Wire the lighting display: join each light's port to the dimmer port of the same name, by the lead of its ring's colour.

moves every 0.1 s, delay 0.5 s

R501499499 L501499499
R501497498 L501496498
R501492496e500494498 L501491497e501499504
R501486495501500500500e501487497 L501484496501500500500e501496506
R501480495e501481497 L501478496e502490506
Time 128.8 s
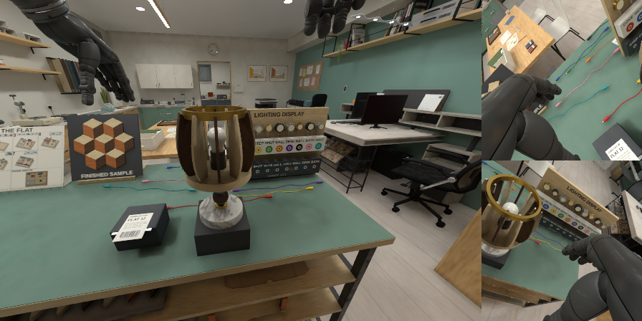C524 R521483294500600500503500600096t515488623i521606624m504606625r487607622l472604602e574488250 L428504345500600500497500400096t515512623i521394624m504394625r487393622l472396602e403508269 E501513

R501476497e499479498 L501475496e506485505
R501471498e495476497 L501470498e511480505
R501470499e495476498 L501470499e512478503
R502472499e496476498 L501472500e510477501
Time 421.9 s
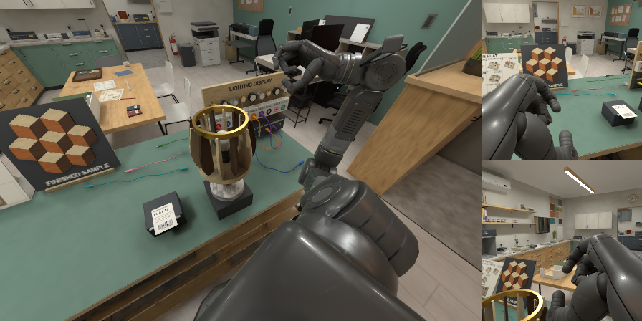C546 R521534355414549487456438565015t517526606i517568608m507544574r490540566l478539560e561602334 L387570203541568561552538423015t518474607i517432608m507456574r490459566l479461560e424607141 E456545

B498492497
B496483494
B494473490
R504501504 B492464486
B490456483
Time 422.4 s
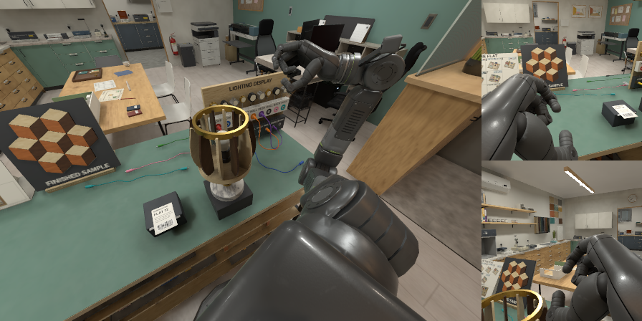C546 R521534355414549487456438565015t517526606i517568608m507544574r490540566l478539560e561602334 L387570203541567561552538423015t518474607i517432608m507456574r490459566l479461560e424607141 E456545

B488450481
B487444479
B486441477
B485437476
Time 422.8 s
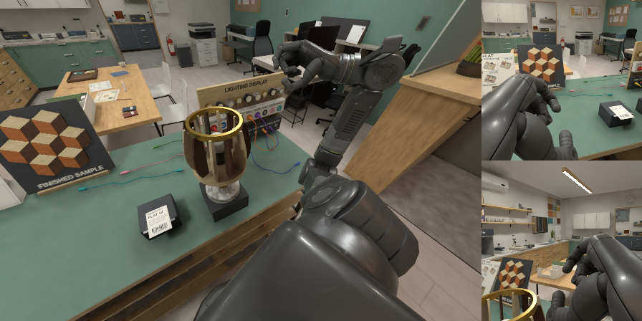C546 R522534356414549487455438565015t517526606i517568608m507544574r490540566l478539560e565602336 L387570204542567561552538423015t518474607i517432608m507456574r490459566l479461560e427607144 E456545

B484434475
B484434475
B484436475
B485437476
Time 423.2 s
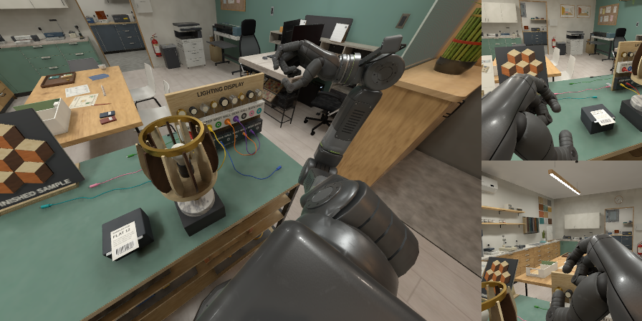C546 R521534355414549487456438565015t517526606i517568608m507544574r490540566l478539560e565602335 L387570203541567561552538423015t518474607i517432608m507456574r490459566l479461560e426607144 E456545

B486441477
B487446479
B489453482
B491458485
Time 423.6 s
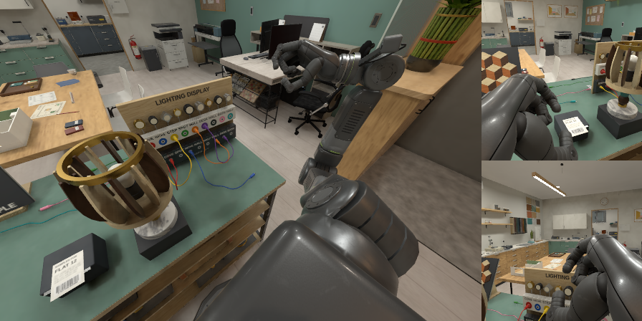C546 R521534355414549487456438565015t517526606i517568608m507544574r490540566l478539560e565602334 L387570203541568561552538423015t518474607i517432608m507456574r490459566l479461560e426607143 E456545

B493467488
B494475490
B496485493
B498493497
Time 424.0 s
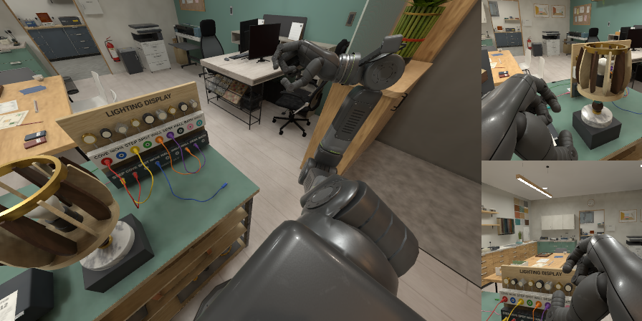C546 R521534355413548487456438565015t517526606i517568608m507544574r490540566l478539560e563602334 L387569203541568561552538423015t518474607i517432608m507456574r490459566l479461560e425607142 E456545

B500494500
B501489501
B502480501
B502471500
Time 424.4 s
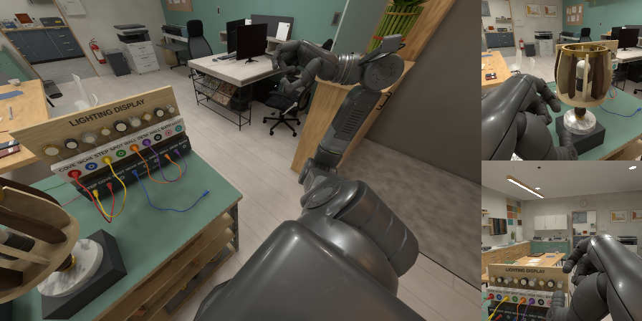C546 R520534355413548487456438565015t517526606i517568608m507544574r490540566l478539560e560602333 L386569203541568561552538423015t518474607i517432608m507456574r490459566l479461560e423607141 E456545

B503462501
B503455501
B504449501
B504445501
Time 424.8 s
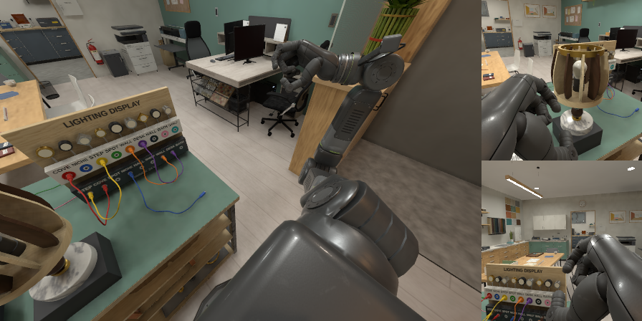C546 R521534356414549487455438565015t517526606i517568608m507544574r490540566l478539560e563602336 L387570204542567561552538423015t518474607i517432608m507456574r490459566l479461560e426607144 E456545

B505441501
B505437501
B505434501
B505434501
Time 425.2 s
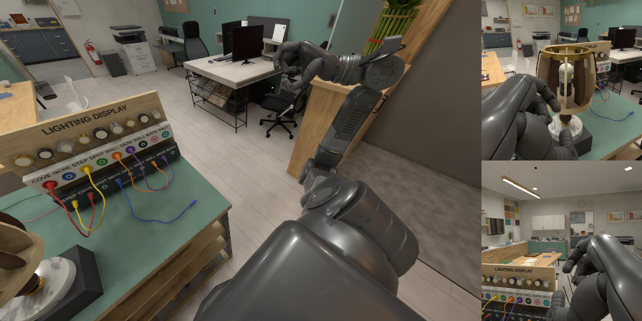C546 R521534356414549487456438565015t517526606i517568608m507544574r490540566l478539560e563602336 L387570204541568561552538423015t518474607i517432608m507456574r490459566l479461560e426607144 E456545

B505434501
B504436501
B504440502
B504442501
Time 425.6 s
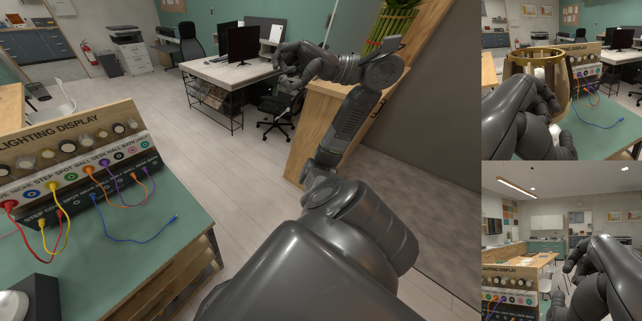C546 R521534355414549487455438565015t517526606i517568608m507544574r490540566l478539560e564602337 L387570204541567561552538423015t518474607i517432608m507456574r490459566l479461560e427607144 E456545

B504447501
B504454501
B503460501
B502468500
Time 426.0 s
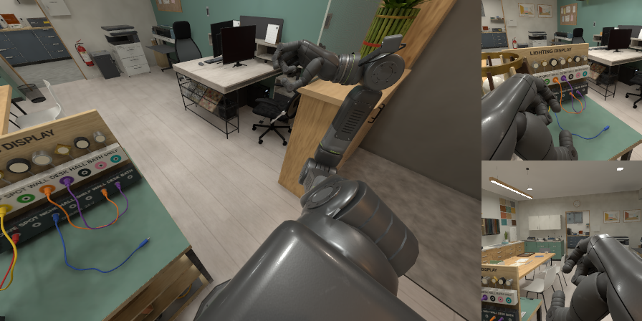C546 R521534355414548487456438565015t517526606i517568608m507544574r490540566l478539560e563602335 L387569203541568561552538423015t518474607i517432608m507456574r490459566l479461560e425607143 E456545

B502476500
B501485501
B500493501
hold
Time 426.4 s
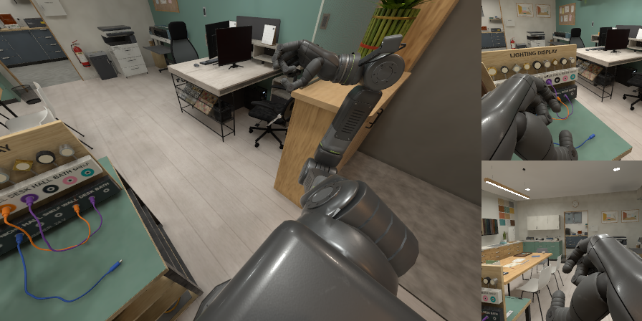C546 R521534355413548487456438565015t517526606i517568608m507544574r490540566l478539560e561602334 L386569203541568561552538423015t518474607i517432608m507456574r490459566l479461560e424607142 E456545

hold
hold
hold
hold
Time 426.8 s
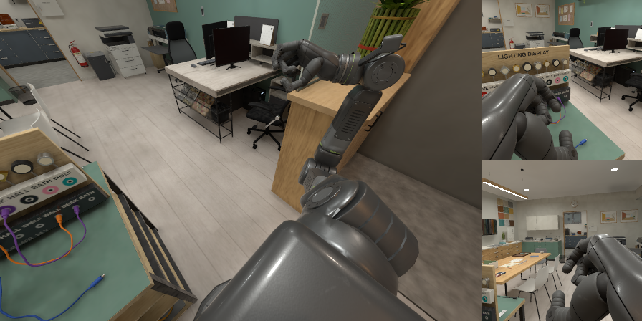C546 R520534355414548487456438565015t517526606i517568608m507544574r490540566l478539560e560602333 L386569203541568561552538423015t518474607i517432608m507456574r490459566l479461560e423607140 E456545

E506500
E523499
E551498
E583496
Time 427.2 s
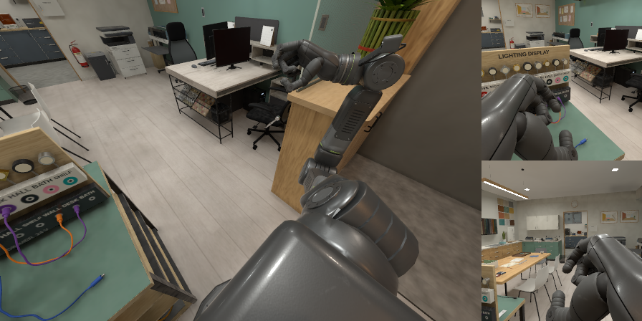C546 R521534355414549487455438565015t517526606i517568608m507544574r490540566l478539560e561602334 L387570203541567561552538423015t518474607i517432608m507456574r490459566l479461560e424607142 E456545

E614494
E638493
E655492
E660492
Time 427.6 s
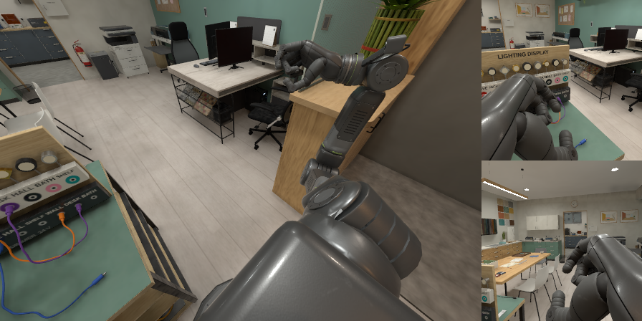C546 R527534354413549491459438567015t517526606i517568608m507544574r490540566l478539560e566602331 L386570209544568559548538421015t518474607i517432608m507456574r490459566l479461560e420607145 E458545

E656492
E643493
E620494
E589496
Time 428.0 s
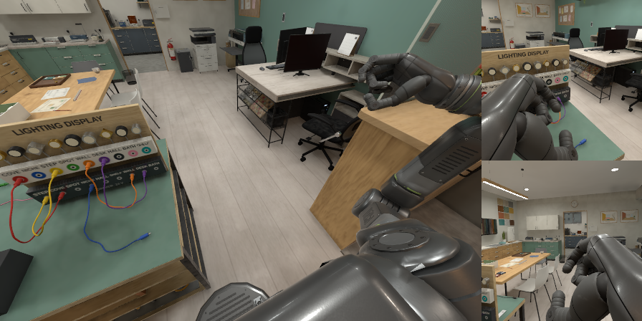C544 R580535328419549532494438578015t517526606i517568608m507544574r490540566l478539560e605602289 L388570263566568532507538408015t518474607i517432608m507456574r490459566l479461560e390608190 E485544

E554497
hold
hold
hold
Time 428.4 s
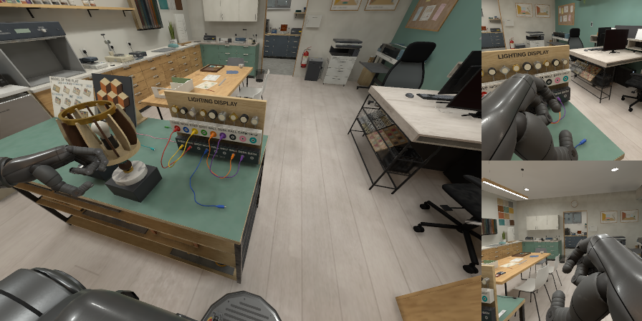C542 R623535258454549575543438566015t517526606i517568608m507544574r490540566l478539560e619603212 L431571322572568486449538423015t518474607i517432608m507456574r490459566l479461560e388609264 E523542

hold
hold
hold
L509508501500499501500
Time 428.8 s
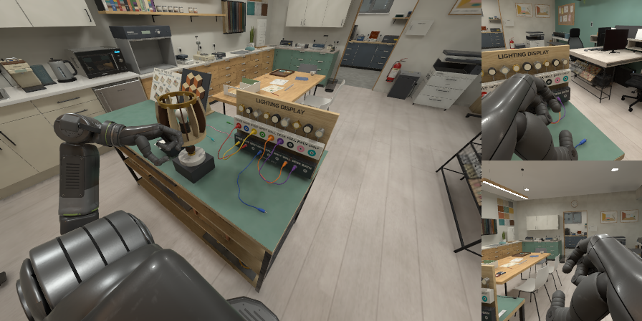C542 R627536227474549583557438554015t517526606i517568608m507544574r490540566l478539560e611603184 L456571336567567469432538437015t518474607i517432608m507456574r490459566l479461560e400609290 E537541

L519517501499497503500
L530528500498495505500
L537534500498494507500
L540538500498493507500
L542539501498493507500
L541539501498493507500
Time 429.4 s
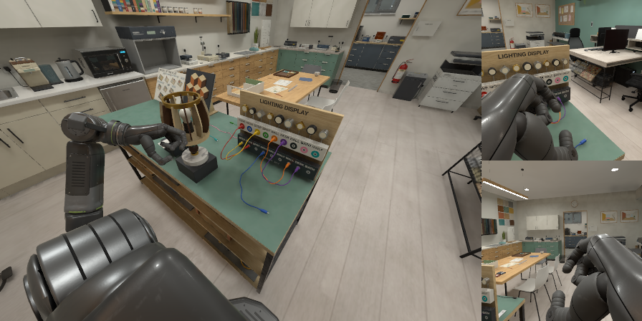C542 R627535226474549584558438554015t517526606i517568608m507544574r490540566l478539560e611603183 L458573336566568469432537437015t518474607i517432608m507456574r490459566l479461560e401610289 E537541

L541539501498493507500
L541540501498493507500
L541539501498493507500
L541538501498493507500
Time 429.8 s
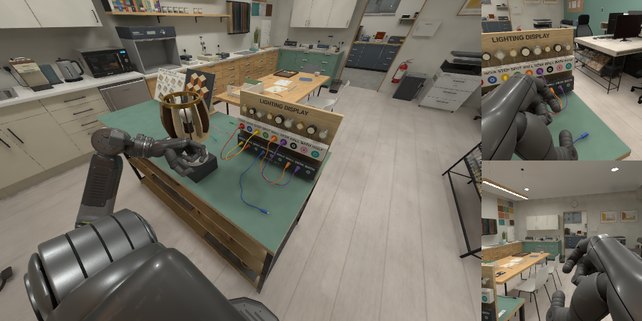C542 R626536226474549584558438554015t517526606i517568608m507544574r490540566l478539560e611603183 L472587336563573472434529430015t518474607i517432608m507456574r490459566l479461560e403615283 E537541

L541539501497493507500e518513506
L541539501497494506500
L541540501497494506500
L540540502497494507500
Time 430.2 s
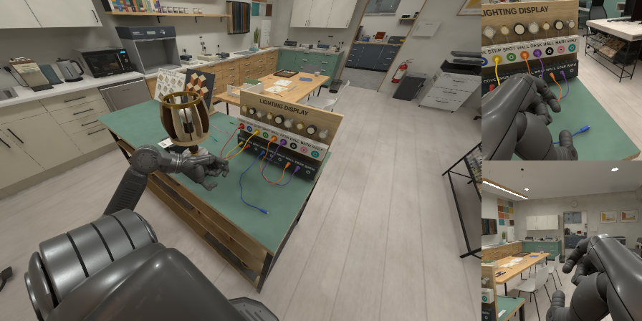C542 R626536226474549584558438554015t517526606i517568608m507544574r490540566l478539560e611603183 L488603336558578475438521424015t518474607i517432608m507456574r490459566l479461560e406617282 E537541

L537542503497493507500
L533545506497493507500
L527546508497494506500
L517539510498496505500
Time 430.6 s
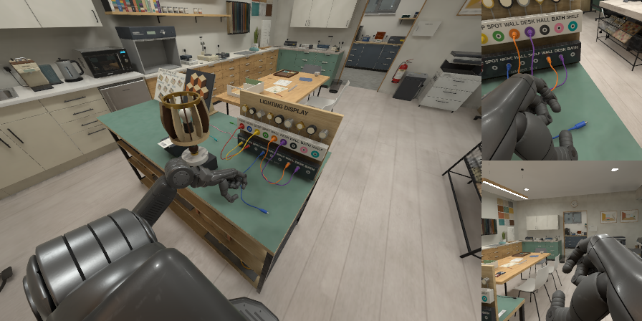C542 R626536226474549584558438554015t517526606i517568608m507544574r490540566l478539560e611603183 L504618336553581476443513419015t518474607i517432608m507456574r490459566l479461560e414623285 E537541

L509529509498497504500
L503515506
hold
L499500501
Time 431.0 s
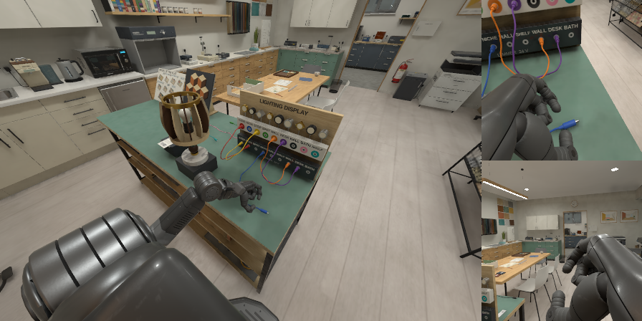C542 R626536226474549584558438554015t517526606i517568608m507544574r490540566l478539560e611603183 L517635337547585477450504414015t518474607i517432608m507456574r490459566l479461560e426629285 E537541

hold
hold
hold
hold
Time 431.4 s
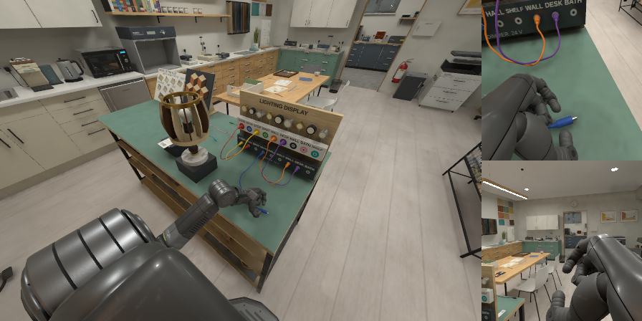C542 R626536226474549584558438554015t517526606i517568608m507544574r490540566l478539560e611603183 L521645340544587476452500412015t518474607i517432608m507456574r490459566l479461560e429630284 E537541

L498500501
hold
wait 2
L502506505
L504512508500499500500
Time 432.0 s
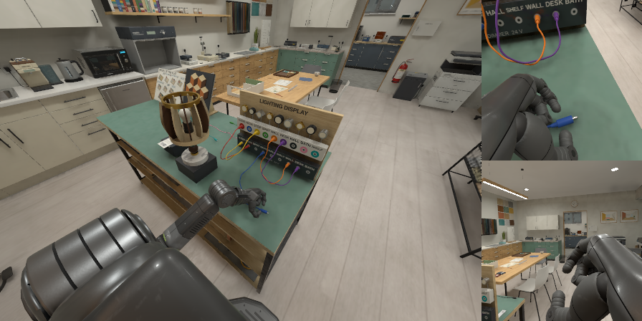C542 R626536226474549584558438554015t517526606i517568608m507544574r490540566l478539560e611603183 L521645339544587476453500412015t518474607i517432608m507456574r490459566l479461560e429630284 E537541

L506518510
L505520509
L503518506
L501513502
L500507501
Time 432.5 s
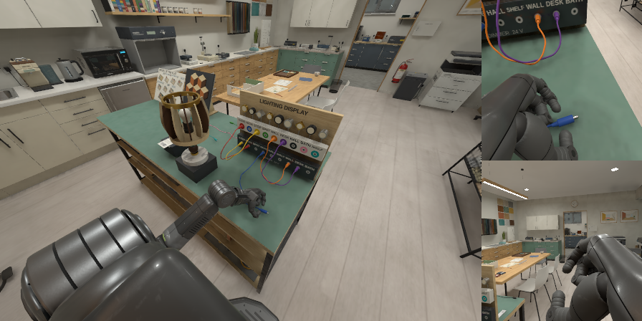C542 R626536226474549584558438554015t517526606i517568608m507544574r490540566l478539560e611603183 L521646340544587476453500412015t518474607i517432608m507456574r490459566l479461560e430630285 E537541

hold
Lt499500500
hold
hold
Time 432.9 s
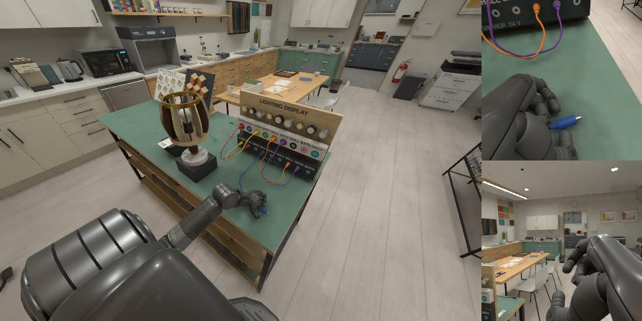C542 R626536226474549584558438554015t517526606i517568608m507544574r490540566l478539560e611603183 L523654343544587477453500412015t518474607i517432608m507456574r490459566l479461560e431631284 E537541

Lt499495500i500505500
Lt500495500
hold
Li501505500
hold
Lt499498500i500505500
